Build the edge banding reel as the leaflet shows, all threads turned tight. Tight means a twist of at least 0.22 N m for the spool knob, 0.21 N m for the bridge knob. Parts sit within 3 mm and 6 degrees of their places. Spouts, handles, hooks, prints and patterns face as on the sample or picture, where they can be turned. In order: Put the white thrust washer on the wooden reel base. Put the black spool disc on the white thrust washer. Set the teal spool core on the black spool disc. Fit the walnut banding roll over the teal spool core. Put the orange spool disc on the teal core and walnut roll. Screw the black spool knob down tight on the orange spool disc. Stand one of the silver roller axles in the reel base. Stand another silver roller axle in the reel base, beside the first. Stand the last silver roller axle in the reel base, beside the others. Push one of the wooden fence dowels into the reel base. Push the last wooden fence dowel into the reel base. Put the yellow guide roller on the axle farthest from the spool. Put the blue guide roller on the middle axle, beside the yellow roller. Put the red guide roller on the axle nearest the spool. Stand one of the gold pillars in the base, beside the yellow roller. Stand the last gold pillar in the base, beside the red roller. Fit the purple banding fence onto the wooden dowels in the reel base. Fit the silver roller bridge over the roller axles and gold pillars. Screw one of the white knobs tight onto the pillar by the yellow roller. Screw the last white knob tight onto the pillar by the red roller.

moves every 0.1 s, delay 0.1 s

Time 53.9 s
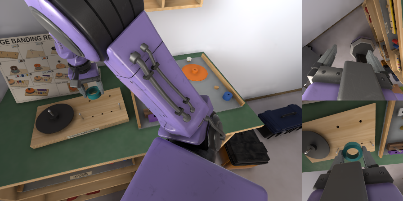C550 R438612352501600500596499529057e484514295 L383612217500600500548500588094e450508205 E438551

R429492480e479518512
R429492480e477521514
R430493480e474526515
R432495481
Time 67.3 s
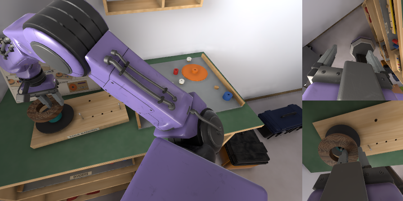C550 R404619342500600500596500528034e470528304 L383612217500600500548500588094e450508205 E438551

R501515500
hold
R500502500
hold
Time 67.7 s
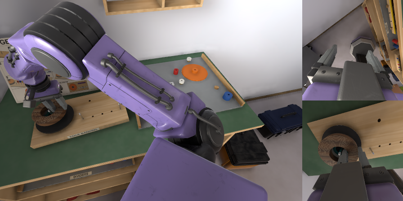C550 R404624342500600500596500528034e469530305 L383612217500600500548500588094e450508205 E438551

R500500500
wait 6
R501501501
R501502501
R501504501
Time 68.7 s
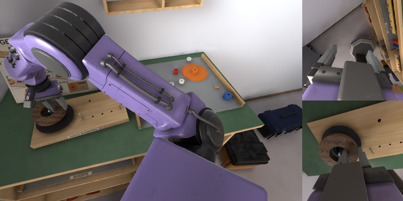C550 R404624343500600500596500528034e469531305 L383612217500600500548500588094e450508205 E438551

R500505500
R500506500
R500506500
R500506500
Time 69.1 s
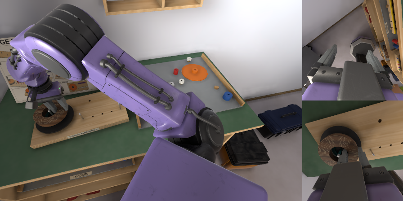C550 R404626343500600500596500528034e468531305 L383612217500600500548500588094e450508205 E438551

R500506500
R500506500
R500506500
R500506500
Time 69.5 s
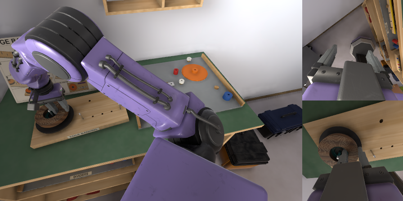C550 R404628343500600500596500528034e467532306 L383612217500600500548500588094e450508205 E438551

R500506500
R500506500
R500504500
hold
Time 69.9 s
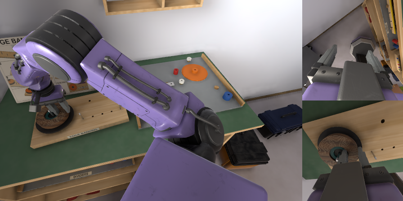C550 R404631343500600500596500528034e467533306 L383612217500600500548500588094e450508205 E438551

hold
R500502499500500500510
hold
hold
hold
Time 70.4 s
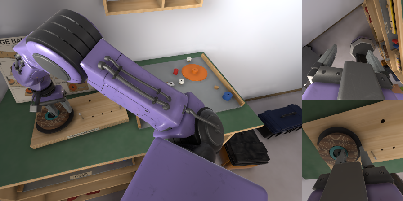C550 R404631343500600500596500528044e467533306 L383612217500600500548500588094e450508205 E438551

hold
hold
R500491500
R501480500
R507472504
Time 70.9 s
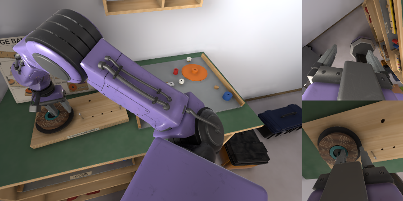C550 R404630343500600500596500528044e467533306 L383612217500600500548500588094e450508205 E438551

R517471508
R534478517
R548487525500500500507
R559496530
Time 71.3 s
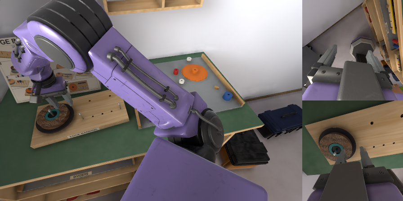C550 R411621346500600500596500528046e472527306 L383612217500600500548500588094e450508205 E438551

R564500532
R566503532
R566503533
R566504533
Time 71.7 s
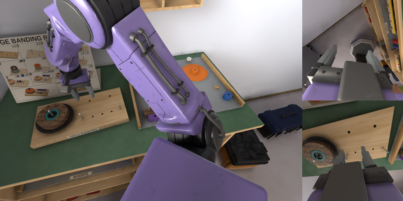C550 R432621356499600500596501528051e482519310 L383612217500600500548500588094e450508205 E438551

R566504533
R566504533
R567503533
R567503533
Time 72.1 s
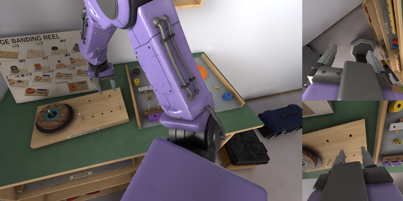C550 R453622367499600500596501529051e493514315 L383612217500600500548500588094e450508205 E438551

R566503533
R566504532
R566504533
R566504533
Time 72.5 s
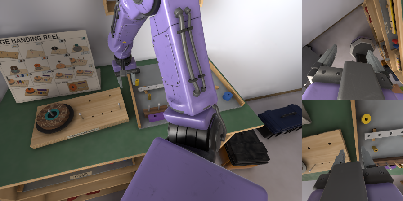C550 R475623378499600500596501529051e504513322 L383612217500600500548500588094e450508205 E438551

R566503533
R566504533e525505517
R567504533e515507515
R567504533e505509515
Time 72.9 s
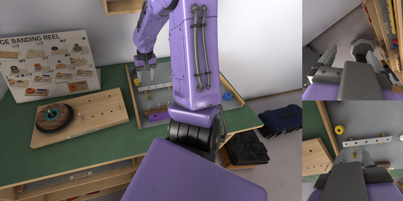C550 R497625388499600500596501529051e515514328 L383612217500600500548500588094e450508205 E438551

R566503534e504512517
R566502534e505514520
R566502534e512516522
R567503534e513519524
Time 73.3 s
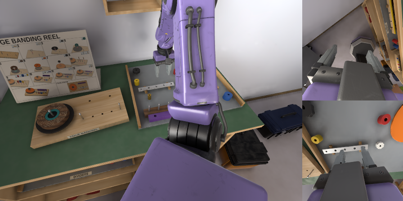C550 R519626399499600500596501528051e518517333 L383612217500600500548500588094e450508205 E438551

R566503533e517522525
R566503533e517526526
R566503533e522528526
R566504533
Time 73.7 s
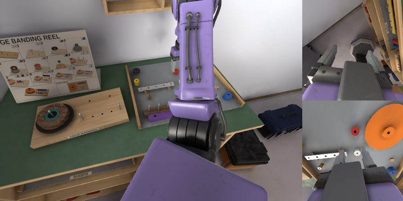C550 R541627410499600500596501528051e523524341 L383612217500600500548500588094e450508205 E438551

R565506532e529535525
R558510529e525538523
R548514524
R531516516
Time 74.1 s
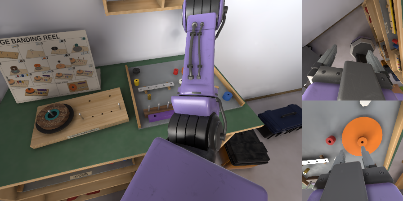C550 R561629420499600499596501528051e532535349 L383612217500600500548500588094e450508205 E438551

R517516509
R507511504
R502506501
hold
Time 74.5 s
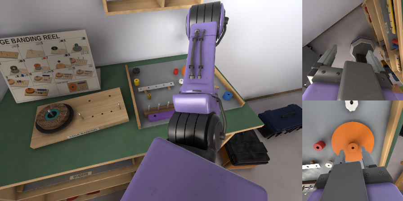C550 R567634423500600500596500529051e537543353 L383612217500600500548500588094e450508205 E438551

hold
hold
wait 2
R499506501
R500512501
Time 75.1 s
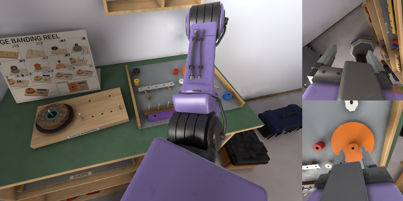C550 R567634423500600500596500528051e537543353 L383612217500600500548500588094e450508205 E438551

R500517501
R500517501
R500515501
R500512500
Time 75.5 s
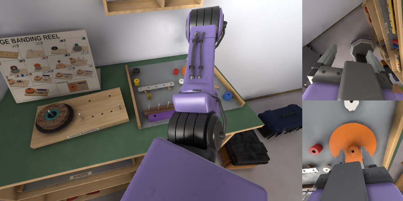C550 R567639423500600500596500528051e537546354 L383612217500600500548500588094e450508205 E438551

hold
hold
R500501500
R500500500500500500460
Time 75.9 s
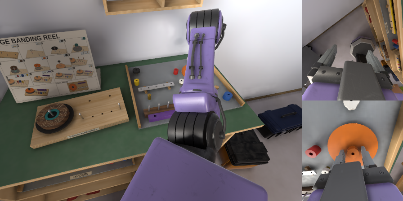C550 R567642423500600500596500528051e538548355 L383612217500600500548500588094e450508205 E438551

R500500500500500500460
R500500500500500500460
R500500500500500500490
R500500500500500500490
R500500500500500500490
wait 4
R500489500
R498478499
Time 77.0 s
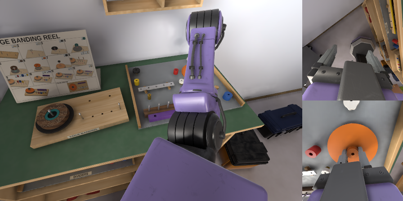C550 R567642423500600500596500528035e538548355 L383612217500600500548500588094e450508205 E438551

R492469496
R483466490
R466471483
R451477476
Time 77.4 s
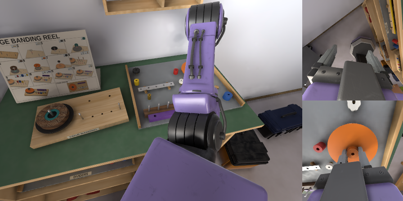C550 R565634422500600500596500529035e535542353 L383612217500600500548500588094e450508205 E438551

R440484471
R436488468
R434491466
R434492466
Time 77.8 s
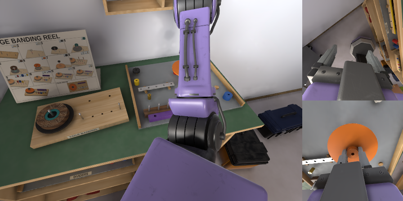C550 R548628414500600501596500528035e524529346 L383612217500600500548500588094e450508205 E438551

R434492466
R434492466e461480470
R433491466
R433492466
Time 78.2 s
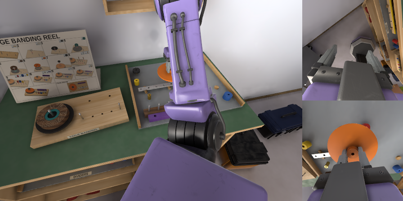C550 R526625404500600501596500528035e512521337 L383612217500600500548500588094e450508205 E438551

R433492466
R434492466
R434492467
R433492467
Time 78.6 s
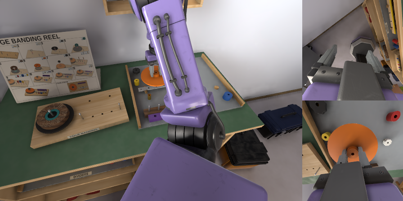C550 R505623393500600501596500528035e500517326 L383612217500600500548500588094e450508205 E438551

R433492467
R433492466e472500467
R433492466e473502467
R433492466
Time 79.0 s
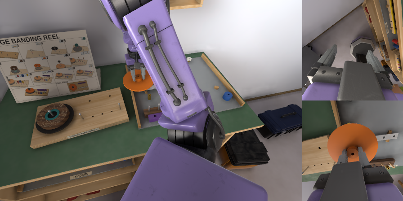C550 R483620383500600501596500528035e491515315 L383612217500600500548500588094e450508205 E438551

R433492467
R433493467
R433493467
R433493466
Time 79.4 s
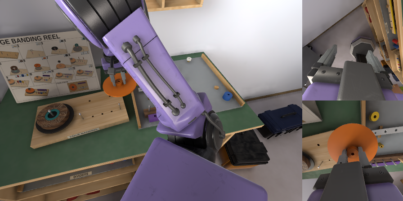C550 R461618372500600500596500528035e483517305 L383612217500600500548500588094e450508205 E438551

R433493466e488507487
R433494466e492506495
R433494467e493506502
R433494467e491509505
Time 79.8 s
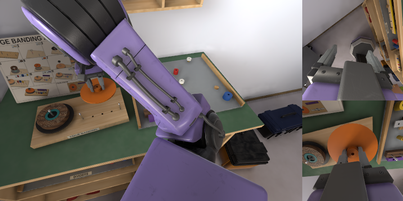C550 R439616362501600500596499528035e478519300 L383612217500600500548500588094e450508205 E438551

R434494467e489512507
R434494467e484517505
R434494467e481521506
R436496468e478525507
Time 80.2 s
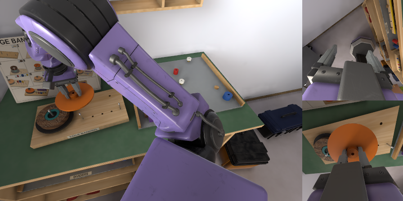C550 R417614351501600500596499528035e474523301 L383612217500600500548500588094e450508205 E438551

R443502471
R453508476
R469513484
R483514492e491515505
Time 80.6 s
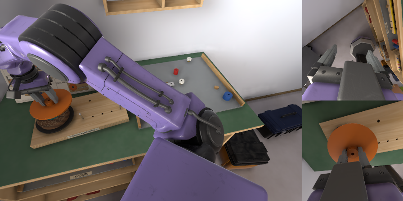C550 R398614342500600500596499528035e467532303 L383612217500600500548500588094e450508205 E438551

R494511497
hold
hold
hold
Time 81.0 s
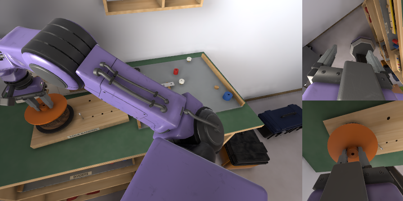C550 R394618340500600500596500528035e465536304 L383612217500600500548500588094e450508205 E438551

hold
R500499500
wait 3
R501501499
R501502498
R501504498
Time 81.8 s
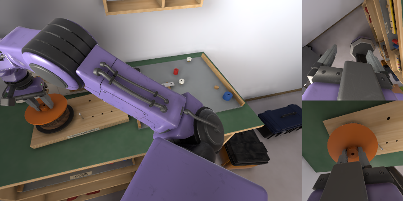C550 R394618340500600500596500528035e465536304 L383612217500600500548500588094e450508205 E438551

R500505499
R500506500
R500506500
R500506500
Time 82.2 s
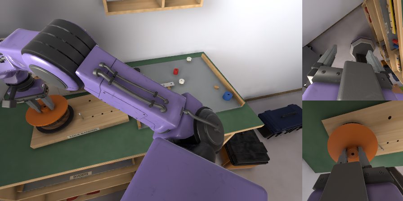C550 R394620339500600500596500528035e464536304 L383612217500600500548500588094e450508205 E438551

R501507500
R501507500
R500507500
R500506500
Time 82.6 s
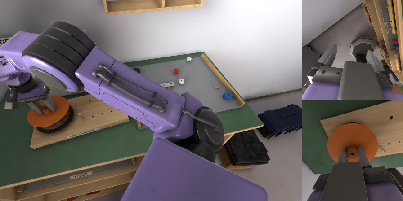C550 R394622339500600500596500528035e464537304 L383612217500600500548500588094e450508205 E438551

R500506500
R500506500
R500506499
R500506499
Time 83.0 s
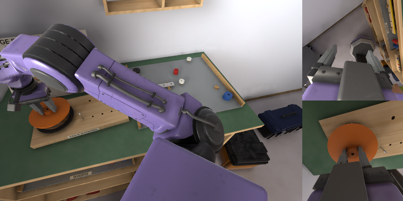C550 R394625339500600500596500528035e463538305 L383612217500600500548500588094e450508205 E438551

R500506500
R501507500
R500507500
R501506500
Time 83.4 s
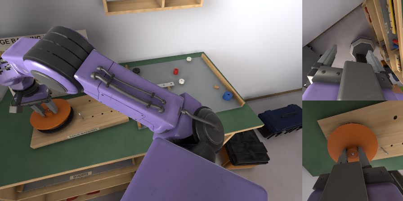C550 R394627339500600500596500528035e463539305 L383612217500600500548500588094e450508205 E438551

R500505500
hold
hold
hold
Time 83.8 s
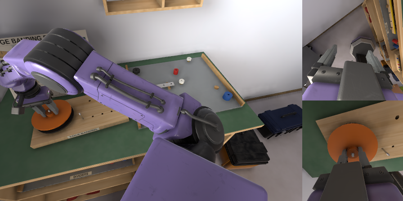C550 R394628339500600500596500528035e462540305 L383612217500600500548500588094e450508205 E438551

R500500500
hold
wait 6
R500499500500500500510
R500500500
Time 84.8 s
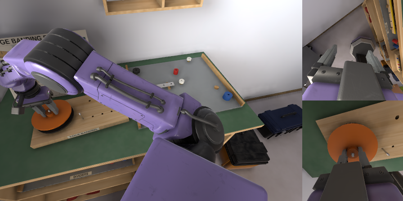C550 R394628339500600500596500528036e462540305 L383612217500600500548500588094e450508205 E438551

hold
hold
R500491500
R501481500
R502472502500497500500
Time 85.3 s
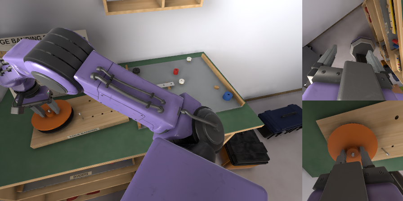C550 R394627339500600500596500528045e463539305 L383612217500600500548500588094e450508205 E438551

R506469505500493500500
R516474516500489500500
R528483527500485500516
R539493538500482500500
